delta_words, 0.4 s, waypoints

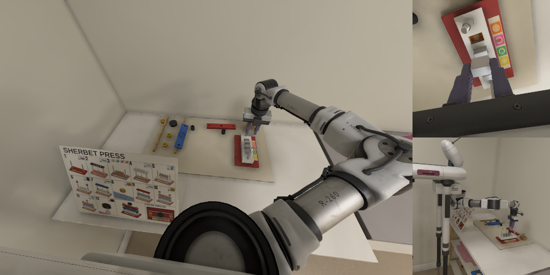R 219 514 473, 0 100 -1, 98 0 -21, 26. Base. Head 7 50. Camera 1462, 0 77 64, 100 0 0

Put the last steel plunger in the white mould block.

R left 1 down 53 away 21 tipaway 1 ccw 6 close 26 B500500500
